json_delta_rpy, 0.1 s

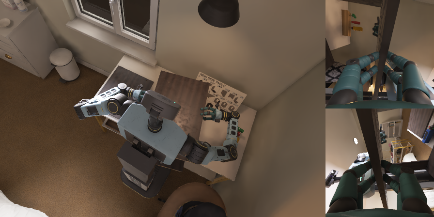R 400 -167 1165, -43 90 3, -13 -3 -99, 7, tips 18 -16 131, 19 8 129, -19 12 130, -19 -11 130. L 298 158 1163, 19 -98 4, 11 6 99, 7, tips 19 17 131, 19 -6 128, -19 -10 130, -19 13 131. Base. Camera -254 -136 2448, 38 14 -91, 52 -85 8

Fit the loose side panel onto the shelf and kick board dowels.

{"right": {"position": {"x": 0.7, "y": -0.1, "z": -0.3}, "grip": 0.00}, "left": {"position": {"x": 0.7, "y": -0.1, "z": -0.2}, "grip": 0.00}}
